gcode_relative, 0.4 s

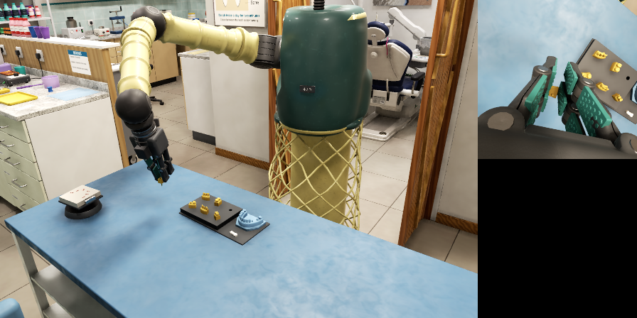R 818 -270 132, -34 2 -94, 1 100 1, 14. Camera 1625 325 611, -83 -37 -42, -39 92 -4

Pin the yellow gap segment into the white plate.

G91 G1 X19.6 Y-70.0 Z-0.4 A-0.1 B-0.2 C42.8 S9.6
